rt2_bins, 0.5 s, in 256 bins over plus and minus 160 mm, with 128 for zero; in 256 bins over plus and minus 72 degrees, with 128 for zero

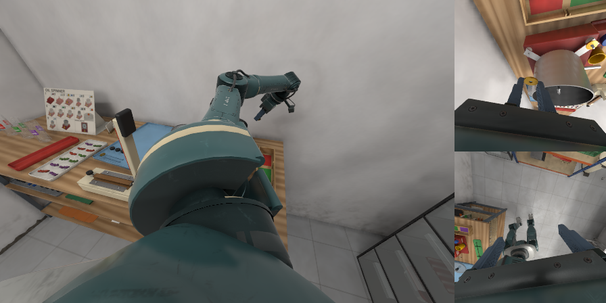R 369 -192 1387, 0 0 -100, 0 -100 0, 110. L 331 741 1092, -37 38 -85, -73 -68 1, 27. Base. Head 79 39. Camera 46 85 1427, 15 77 -62, 98 -19 0

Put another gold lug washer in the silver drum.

0 128 128 128 128 128 128 0 109 160 59 128 128 130 254 128 128 128 128 128
